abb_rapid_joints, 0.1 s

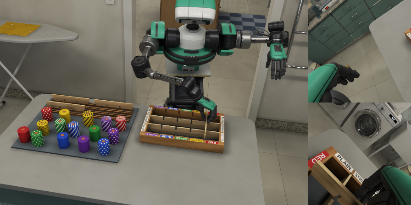R joints 89 18 -72 69 96 -67 -45, 590 48 97, 9 2 -100, 2 100 2, 1, tips 15 37 124, 21 54 126, 4 53 124, -12 50 121, -28 50 109. L joints 110 90 -64 119 89 -88 29, 443 363 292, 0 0 -100, -100 0 0, 96, tips 15 12 123, 21 -106 124, 4 -106 125, -13 -107 122, -28 -104 102. Torso joints 188. Base. Camera 1906 -221 1057, -83 0 -55, -1 100 2
T_ROB_R: MoveAbsJ [89.2,18.0,-72.3,69.3,96.4,-66.9,-45.2], vmax, fine, tool0;
T_ROB_R: g_MoveTo 1.0;
T_ROB_R: Set_thumb [15.3,37.5,124.4];
T_ROB_R: Set_index [21.1,54.1,126.1];
T_ROB_R: Set_middle [4.1,53.0,124.0];
T_ROB_R: Set_ring [-12.3,50.1,121.4];
T_ROB_R: Set_little [-27.7,50.3,109.5];
T_ROB_L: MoveAbsJ [109.9,89.8,-64.1,119.3,88.8,-88.0,29.4], vmax, fine, tool0;
T_ROB_L: g_MoveTo 96.0;
T_ROB_L: Set_thumb [15.1,12.0,123.1];
T_ROB_L: Set_index [21.1,-105.7,124.2];
T_ROB_L: Set_middle [4.0,-106.2,125.3];
T_ROB_L: Set_ring [-12.5,-106.9,121.6];
T_ROB_L: Set_little [-28.1,-104.4,102.2];
Set_torso [188.0];
Set_base [0.0,0.0,0.0];

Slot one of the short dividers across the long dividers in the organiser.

T_ROB_R: MoveAbsJ [88.3,17.9,-72.5,69.1,95.9,-66.2,-45.7], vmax, fine, tool0;
T_ROB_R: g_MoveTo 0.0;
T_ROB_R: Set_thumb [15.9,54.4,118.3];
T_ROB_R: Set_index [20.1,41.7,121.1];
T_ROB_R: Set_middle [4.2,51.4,123.2];
T_ROB_R: Set_ring [-11.8,47.6,120.3];
T_ROB_R: Set_little [-27.6,50.8,108.7];
Set_base [0.0,0.1,0.0];
